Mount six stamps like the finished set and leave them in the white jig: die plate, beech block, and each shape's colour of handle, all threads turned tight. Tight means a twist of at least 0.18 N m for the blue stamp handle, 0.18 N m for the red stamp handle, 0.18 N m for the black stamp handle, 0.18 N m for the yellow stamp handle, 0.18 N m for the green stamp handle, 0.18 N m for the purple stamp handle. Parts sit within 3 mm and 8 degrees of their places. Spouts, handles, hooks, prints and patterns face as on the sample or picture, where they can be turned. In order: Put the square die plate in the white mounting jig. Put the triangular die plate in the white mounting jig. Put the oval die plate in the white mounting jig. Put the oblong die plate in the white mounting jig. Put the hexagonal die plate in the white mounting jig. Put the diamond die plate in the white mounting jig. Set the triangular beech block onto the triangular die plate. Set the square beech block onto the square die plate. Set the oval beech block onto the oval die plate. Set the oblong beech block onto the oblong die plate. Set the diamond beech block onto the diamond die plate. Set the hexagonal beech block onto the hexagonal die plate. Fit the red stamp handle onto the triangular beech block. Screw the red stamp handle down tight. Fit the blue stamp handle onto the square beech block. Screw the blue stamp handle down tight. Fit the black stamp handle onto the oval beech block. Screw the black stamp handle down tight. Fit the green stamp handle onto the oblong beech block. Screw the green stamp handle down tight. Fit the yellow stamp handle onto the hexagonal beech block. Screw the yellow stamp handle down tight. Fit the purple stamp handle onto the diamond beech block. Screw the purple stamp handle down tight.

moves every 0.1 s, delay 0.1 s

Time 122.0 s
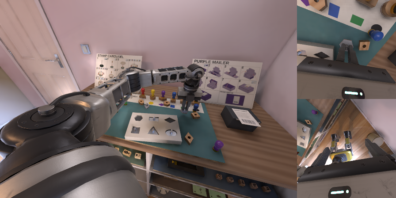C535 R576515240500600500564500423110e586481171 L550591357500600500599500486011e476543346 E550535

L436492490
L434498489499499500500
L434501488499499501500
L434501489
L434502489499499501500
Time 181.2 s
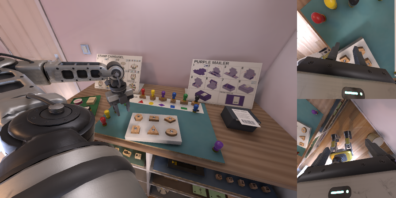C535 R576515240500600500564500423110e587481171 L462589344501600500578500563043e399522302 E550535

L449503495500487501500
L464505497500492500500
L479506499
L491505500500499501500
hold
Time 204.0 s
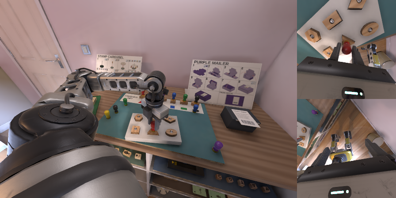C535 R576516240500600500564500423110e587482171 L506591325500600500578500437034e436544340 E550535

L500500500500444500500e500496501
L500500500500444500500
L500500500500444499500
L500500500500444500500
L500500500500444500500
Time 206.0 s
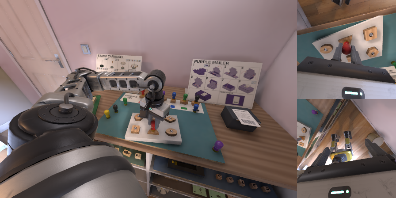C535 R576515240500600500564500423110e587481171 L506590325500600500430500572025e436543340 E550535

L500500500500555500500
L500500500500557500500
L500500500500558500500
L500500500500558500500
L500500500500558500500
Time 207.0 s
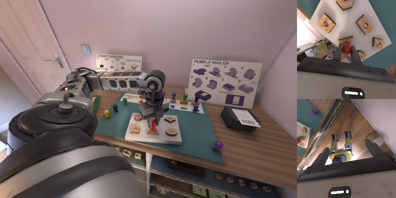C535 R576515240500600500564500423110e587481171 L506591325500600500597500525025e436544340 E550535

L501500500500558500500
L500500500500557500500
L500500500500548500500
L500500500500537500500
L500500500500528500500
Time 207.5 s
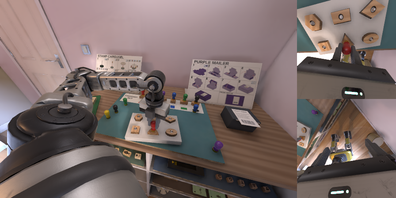C535 R576516240500600500564500423110e587481171 L506591325500600500581500441026e436543340 E550535

L500500500500521500500
L500500500500512500500
hold
hold
L500500500500501500513
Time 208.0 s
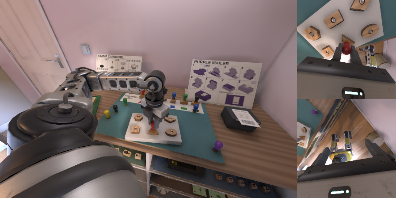C535 R576516240500600500564500423110e587481171 L506591325500600500568500427025e436543340 E550535

hold
hold
hold
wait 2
L500491500500498500500
L501482500500495500500
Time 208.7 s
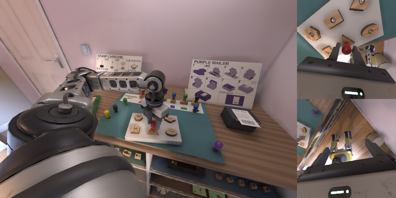C535 R576516240500600500564500423110e587481171 L506591325500600500568500427038e436543340 E550535

L504477502500489500500
L511477507500481500505
L526484517500471500500e531503510
L542493527500463500500e542506513
L553499534500457500500e551506512
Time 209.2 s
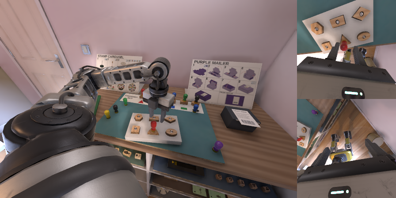C535 R576516240500600500564500423110e587482171 L514581330500600500589500455043e448544345 E550535

L557500537500453500500e553500509
L559500537500451500500e555495505
L559500537501451500500e556491501
L559500537501453500500e556491496
L557500537501454499500e557490492
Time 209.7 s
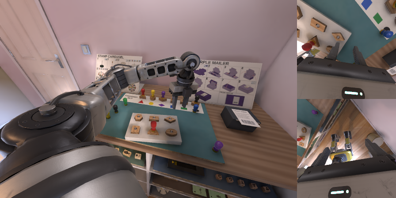C535 R576516240500600500564500423110e587481171 L545580349499600499592501538043e478541346 E550535

L550502533501459499500e554492488
L542503528501465499500
L538504525501469499500
L533515521501472499500
L527526517501475500500
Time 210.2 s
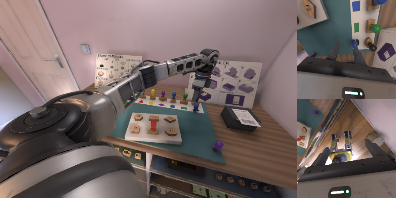C535 R576515240500600500564500423110e587481171 L569581364500600499548501588043e505537337 E550535

L515527512501484500500
L506519505
L501510502501499499500
hold
L500501501501500500500
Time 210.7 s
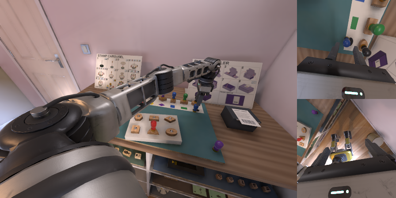C535 R576515240500600500564500423110e587481171 L574590368500600500530500596043e512539332 E550535

hold
hold
hold
hold
L500505500500500500496
L499510500
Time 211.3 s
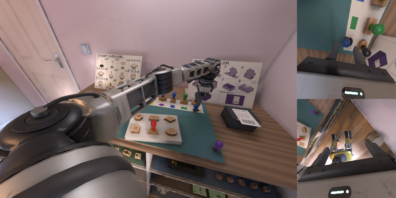C535 R576515240500600500564500423110e587481171 L574591368500600500530500596042e511540332 E550535

L499518500
L500522500
L500519500
L500512500500500500493
hold
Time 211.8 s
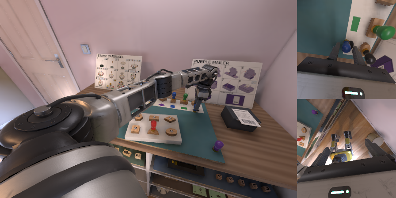C535 R576515240500600500564500423110e587481171 L574600368500600500530500596032e511544332 E550535

L500501499500500500468
hold
L500500500
hold
L500499500
L500491500
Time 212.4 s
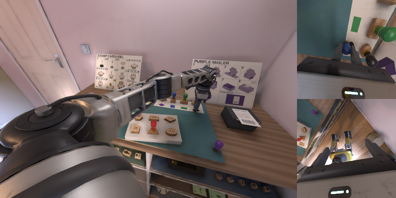C535 R576515240500600500564500423110e587481171 L574600368500600500530500596025e511544332 E550535

L500481500500497500500
L499464499500485500500
L495451498500472500500
L486449494500464500500
L475458489499460500500
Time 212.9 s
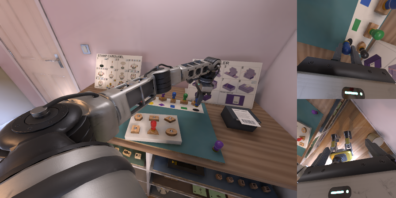C535 R576515240500600500564500423110e587481171 L572584367500600500502500600025e507536336 E550535

L466473485499459500500
L459488481499459500500
L454498478500459501500
L449500476499456501500
L444500474499452500500e441501510
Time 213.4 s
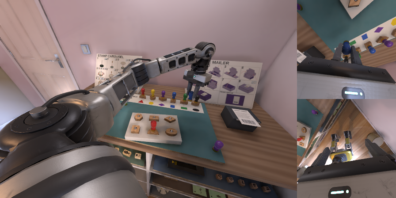C535 R576515240500600500564500423110e587481171 L552574358500600501433499575025e481539346 E550535

L440501472499448500500e435495505
L439502471499446500500e437494500
L439502471498446500500
L438501471498446501500
L438499471499446501500
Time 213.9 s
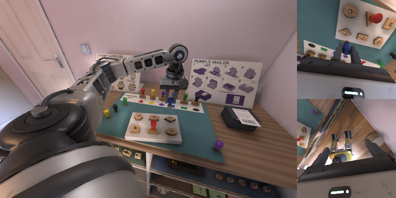C535 R576514240500600500564500423110e586481172 L521573344501600501401501489025e447536345 E550535

L439501471499447501500
L441505472499447500500e438490468
L444510473499449500500e439488460
L457521479499460500500e453489463
L474531487499473500500
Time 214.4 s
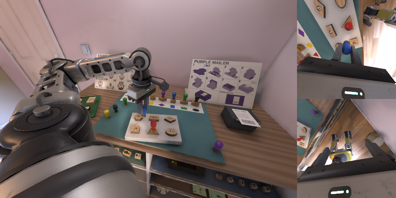C535 R576516240500600500564500423110e587481171 L490577330501600501451501413025e417533328 E550535

L488528494499486501500
L496518498
L499509500
hold
hold
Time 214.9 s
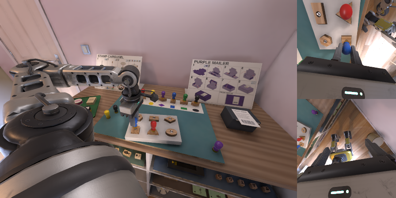C535 R576516240500600500564500423110e587481171 L485588327500600500467500406025e413532325 E550535

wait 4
L501501500
L501502500
L500503500
L500504500
L500504500
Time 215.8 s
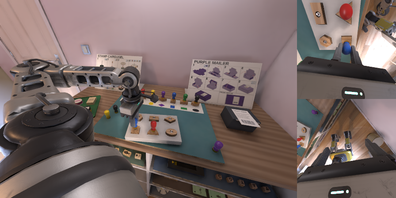C535 R576516240500600500564500423110e587481171 L485589327500600500467500406025e413532325 E550535

L500504500
L500503500
L500502500500504500500
L500501500500524500500
L500501500500547500500
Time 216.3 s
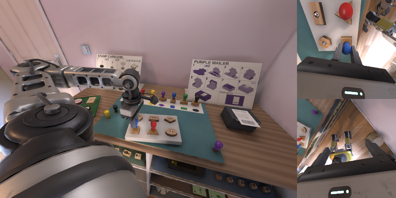C535 R576516240500600500564500423110e587481171 L485590327500600500461500408025e413532325 E550535

L500501500500558500500
L500501500500560500500
L500501500500560500500
L500501501500561499500
L500501501500561499500
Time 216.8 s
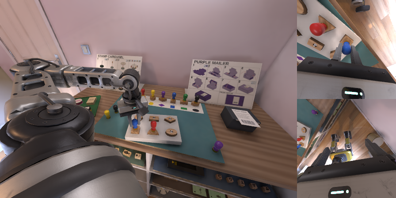C535 R576516240500600500564500423110e587481171 L485590327499600500401499488025e413531325 E550535

L501501501500561500500e500502501
L501501500500561500500
L501501500500560499500
L501501500500560499500
L501501500500561500500
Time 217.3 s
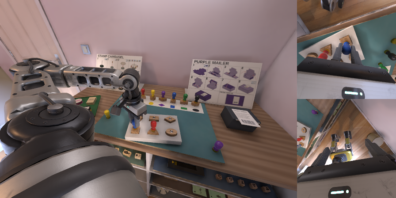C535 R576515240500600500564500423110e587481171 L485590327500600500444500583025e413531325 E550535

L501501500500561500500
L500501500499561500500e498503500
L500501500499560499500
L501501500500560500500
L501501500500560500500
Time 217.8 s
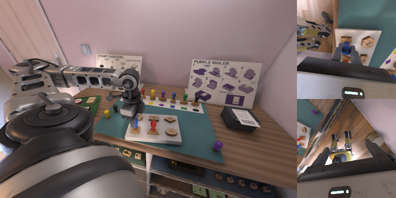C535 R576515240500600500564500423110e587481171 L485590327500600500549500587025e413531325 E550535

L500501500500561500500
L500501500499561500500
L500501499500561500500
L500501499500560500500
L500501499500560500500e501504501
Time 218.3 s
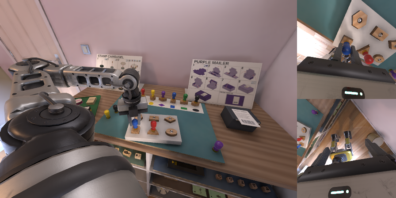C535 R576515240500600500564500423110e587481171 L485590327500600501600500495025e413531324 E550535

L500501500500560501500
L500501500500561501500
L499501500500561500500
L499501500500556500500
L499501500500536500500
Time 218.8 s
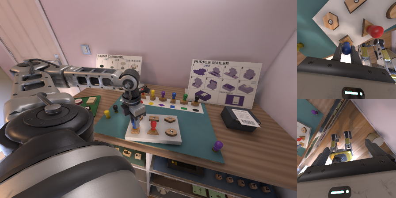C535 R576516240500600500564500423110e587481171 L485590327501600500541500409025e413531324 E550535

hold
hold
hold
L500501500500500501510
L500501500500500501509
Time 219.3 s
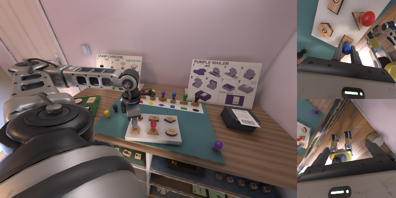C535 R576516240500600500564500423110e587481171 L485590327500600500520500402027e413532325 E550535

hold
hold
L500500500500486500500
L500499500500463500500
L500499501500446500500
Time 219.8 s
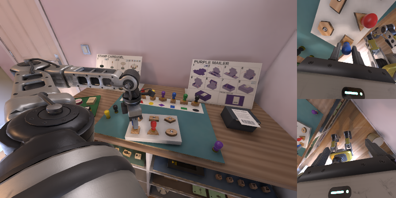C535 R576516240500600500564500423110e587481171 L485591327500600500543500410034e414531325 E550535

L500500500500440500500
L500500500501439500500e499502500
L499500500500439500500
L500500500500439500500
L500500500500439500500
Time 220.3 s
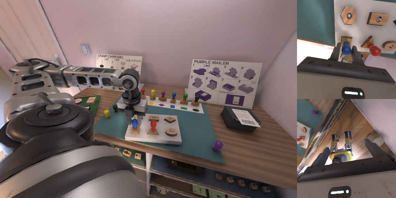C535 R576515240500600500564500423110e587481171 L485590327500600500600500498034e413531325 E550535

L500500500500439500500
L500500500500439500500
L500500500500439500500
L500500500500439500500e499502500
L500500500500439500500
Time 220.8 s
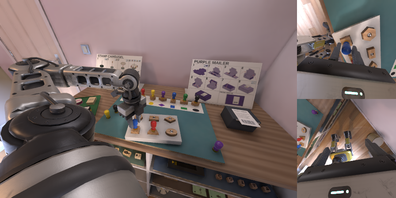C535 R576515240500600500564500423110e587481171 L485590327500600500545500589034e413531325 E550535

L500500500500439500500
L500500500500439500500
L500500500500439500500
L500500500500439500500
L500500500500439500500e502504501
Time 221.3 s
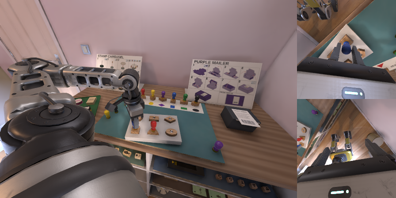C535 R576516240500600500564500423110e587481171 L485590327500600500440500580034e413531324 E550535

L500500500500439500500
L500500500500439500500
L500500500500439501500
L501500500500439501500
L500500500500439500500
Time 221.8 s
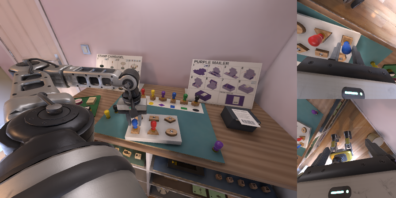C535 R576515240500600500564500423110e587481171 L485590327500600500402500481034e414531325 E550535

L500500500500439500500
L500500500500439500500
L500500500500439500500
L500500500500452500483
L500500500500476500500
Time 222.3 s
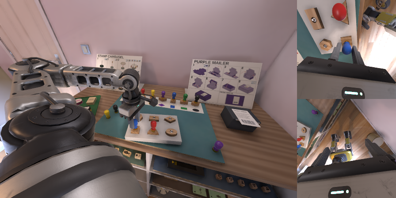C535 R576515240500600500564500423110e587481171 L485590327500600500467500406026e413531325 E550535

hold
hold
L500500500500514500500e501504501
L500500500500537500500
L500500500500554500500
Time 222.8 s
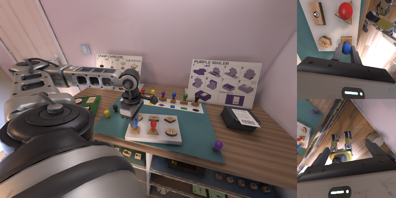C535 R576516240500600500564500423110e587481171 L485590327500600500450500413025e413532325 E550535

L500500500500560500500
L500500500500561500500
L500500500500561500500
L500500500500561500500
L500500500500561500500e498502500
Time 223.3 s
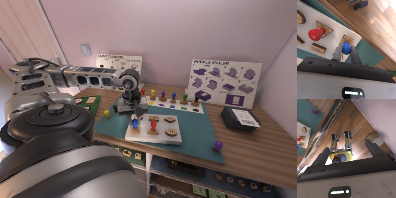C535 R576516240500600500564500423110e587481171 L485590327500600500400500494025e413531325 E550535

L500500501500561500500
L500500501500561500500
L500500500500561499500
L500500500500561499500
L500500500500561500500
